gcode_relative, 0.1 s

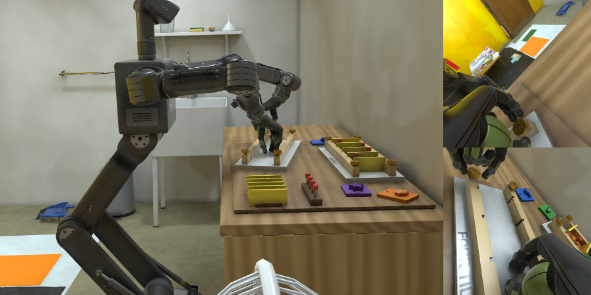R 443 29 45, 0 3 -100, 82 57 1, 16, tips 15 31 124, 23 63 125, 6 62 125, -10 41 66, -22 39 60. L 448 257 78, 0 0 -100, 97 -25 0, 31, tips 16 -24 124, 23 -70 125, 6 -70 125, -10 -40 66, -21 -39 60. Base. Camera 310 -1806 445, -2 98 -21, 100 2 -3

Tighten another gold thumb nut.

T1 G91 G1 X0.0 Y0.0 Z0.0 A0.0 B0.0 C0.0 S14.9
T2 G91 G1 X-0.1 Y0.1 Z7.5 A0.0 B0.0 C0.5 S32.4
T2 M100 (thumb) -0.8 1.1 0.0
T2 M100 (middle) 0.0 -1.2 0.2
